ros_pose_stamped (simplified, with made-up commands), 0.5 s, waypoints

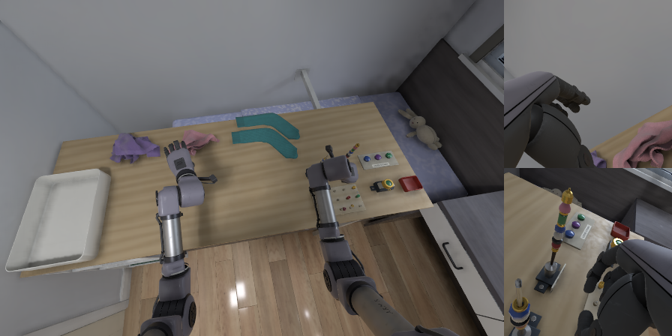R 501 -402 941, 23 6 -97, 0 -100 -6, 11, tips 15 28 109, 22 64 110, 5 44 74, -11 40 66, -27 38 59. L 607 210 1017, 52 24 -82, -80 -21 -57, 96, tips 15 12 123, 26 -105 124, 5 -106 125, -16 -106 122, -40 -102 103. Base. Camera 221 -7 1673, 43 -5 -90, -12 -99 0
right_pose: {position: {x: 0.5014, y: -0.4016, z: 0.9413}, orientation: {x: -0.993, y: 0.001, z: -0.117, w: 0.029}}
right_gripper: {position: 0.0107}
right_thumb: {thumb_x: 0.0151, thumb_y: 0.0283, thumb_z: 0.1085}
right_index: {index_x: 0.0225, index_y: 0.0644, index_z: 0.1097}
right_middle: {middle_x: 0.0050, middle_y: 0.0437, middle_z: 0.0740}
right_ring: {ring_x: -0.0113, ring_y: 0.0403, ring_z: 0.0657}
right_little: {little_x: -0.0270, little_y: 0.0376, little_z: 0.0591}
left_pose: {position: {x: 0.6068, y: 0.2097, z: 1.0175}, orientation: {x: -0.766, y: 0.570, z: -0.144, w: 0.263}}
left_gripper: {position: 0.0960}
left_thumb: {thumb_x: 0.0150, thumb_y: 0.0120, thumb_z: 0.1231}
left_index: {index_x: 0.0259, index_y: -0.1054, index_z: 0.1244}
left_middle: {middle_x: 0.0050, middle_y: -0.1062, middle_z: 0.1253}
left_ring: {ring_x: -0.0161, ring_y: -0.1063, ring_z: 0.1217}
left_little: {little_x: -0.0397, little_y: -0.1020, little_z: 0.1032}
base: {forward: 0.0000, left: 0.0000, turn_left: 0.000}

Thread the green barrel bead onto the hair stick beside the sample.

right_pose: {position: {x: 0.3990, y: -0.5385, z: 0.8539}, orientation: {x: -0.946, y: -0.133, z: -0.280, w: 0.090}}
right_thumb: {thumb_x: 0.0152, thumb_y: 0.0284, thumb_z: 0.1085}
right_index: {index_x: 0.0227, index_y: 0.0644, index_z: 0.1099}
right_middle: {middle_x: 0.0050, middle_y: 0.0438, middle_z: 0.0741}
right_ring: {ring_x: -0.0114, ring_y: 0.0402, ring_z: 0.0658}
right_little: {little_x: -0.0272, little_y: 0.0371, little_z: 0.0593}
left_pose: {position: {x: 0.6065, y: 0.2093, z: 1.0174}, orientation: {x: -0.766, y: 0.569, z: -0.144, w: 0.263}}
base: {forward: 0.0002, left: 0.0002, turn_left: 0.000}
